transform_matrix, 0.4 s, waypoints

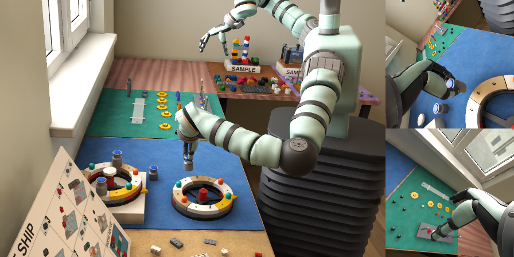R 447 -108 1056, 0 0 -100, 100 0 0, 81, tips 13 -10 103, 18 89 104, 3 90 105. L 402 341 833, 0 0 -100, -34 94 0, 17, tips 13 -23 104, 18 -53 105, 3 -53 105. Base. Camera 162 1348 1428, 21 -88 -43, -96 -26 8
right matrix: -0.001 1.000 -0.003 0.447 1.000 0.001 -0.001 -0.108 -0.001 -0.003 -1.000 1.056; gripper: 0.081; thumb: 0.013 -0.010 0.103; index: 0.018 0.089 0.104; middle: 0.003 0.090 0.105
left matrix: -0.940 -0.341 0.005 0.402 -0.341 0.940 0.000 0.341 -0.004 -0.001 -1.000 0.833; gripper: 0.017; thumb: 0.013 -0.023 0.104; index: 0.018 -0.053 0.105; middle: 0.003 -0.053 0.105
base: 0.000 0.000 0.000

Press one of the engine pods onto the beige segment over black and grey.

right matrix: 0.000 1.000 -0.003 0.446 1.000 0.000 0.000 -0.107 0.000 -0.003 -1.000 1.056
left matrix: -0.940 -0.340 0.000 0.367 -0.340 0.940 -0.002 0.360 0.000 -0.002 -1.000 0.833; gripper: 0.001; thumb: 0.014 -0.040 0.100; index: 0.017 -0.043 0.102; middle: 0.003 -0.046 0.102
